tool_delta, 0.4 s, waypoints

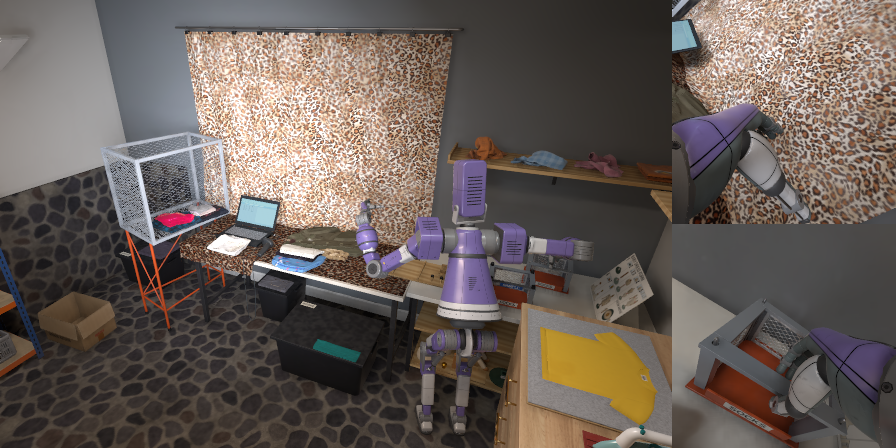R 1230 1201 1951, 0 100 5, 46 -5 88, 33, tips 15 23 124, 24 71 125, 6 71 126, -10 40 66. L 242 918 2192, 77 2 64, 64 0 -77, 96, tips 15 12 123, 21 -106 124, 4 -106 125, -13 -107 122. Base. Camera 1340, 0 43 90, 100 -1 0

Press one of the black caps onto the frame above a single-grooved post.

R507498471500500506501t500500500i500500500m500500500r500500500 L500500500500500500500m500500500 B500500500
